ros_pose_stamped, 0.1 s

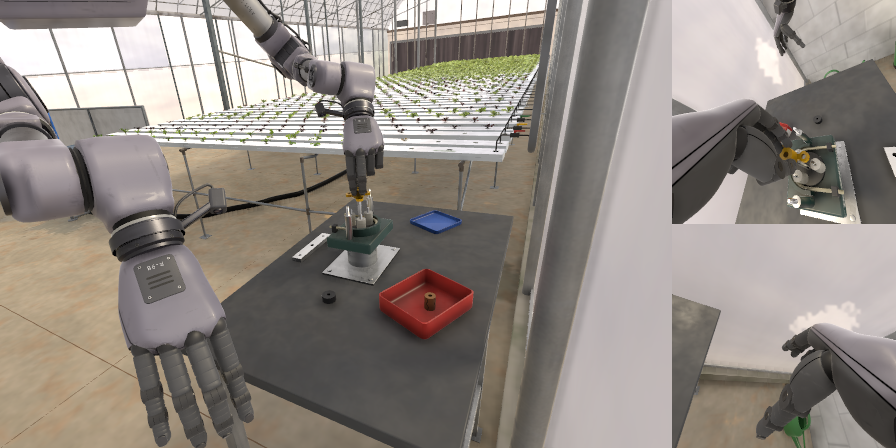R 623 -6 134, 0 0 -100, 100 0 0, 96, tips 15 -12 123, 26 105 124, 5 106 125, -16 106 122, -40 102 103. L 361 378 178, 1 0 -100, -82 57 -1, 15, tips 15 -32 124, 22 -62 125, 5 -62 125, -12 -42 56, -28 -40 51. Camera 928 -34 412, -77 48 -41, 56 83 -8
right_pose: {position: {x: 0.6228, y: -0.0060, z: 0.1336}, orientation: {x: 0.707, y: 0.707, z: 0.000, w: 0.000}}
right_gripper: {position: 0.0960}
right_thumb: {thumb_x: 0.0150, thumb_y: -0.0120, thumb_z: 0.1231}
right_index: {index_x: 0.0259, index_y: 0.1054, index_z: 0.1244}
right_middle: {middle_x: 0.0050, middle_y: 0.1063, middle_z: 0.1253}
right_ring: {ring_x: -0.0161, ring_y: 0.1062, ring_z: 0.1217}
right_little: {little_x: -0.0397, little_y: 0.1020, little_z: 0.1032}
left_pose: {position: {x: 0.3610, y: 0.3777, z: 0.1776}, orientation: {x: -0.463, y: 0.886, z: -0.001, w: 0.006}}
left_gripper: {position: 0.0151}
left_thumb: {thumb_x: 0.0150, thumb_y: -0.0317, thumb_z: 0.1240}
left_index: {index_x: 0.0218, index_y: -0.0620, index_z: 0.1250}
left_middle: {middle_x: 0.0050, middle_y: -0.0616, middle_z: 0.1253}
left_ring: {ring_x: -0.0117, ring_y: -0.0424, ring_z: 0.0559}
left_little: {little_x: -0.0276, little_y: -0.0395, little_z: 0.0513}

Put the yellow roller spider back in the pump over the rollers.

left_pose: {position: {x: 0.3610, y: 0.3777, z: 0.1706}, orientation: {x: -0.459, y: 0.888, z: -0.001, w: 0.008}}
left_gripper: {position: 0.0005}
left_thumb: {thumb_x: 0.0154, thumb_y: -0.0373, thumb_z: 0.1226}
left_index: {index_x: 0.0218, index_y: -0.0583, index_z: 0.1240}
left_middle: {middle_x: 0.0050, middle_y: -0.0579, middle_z: 0.1240}
left_ring: {ring_x: -0.0116, ring_y: -0.0425, ring_z: 0.0558}
left_little: {little_x: -0.0272, little_y: -0.0389, little_z: 0.0516}
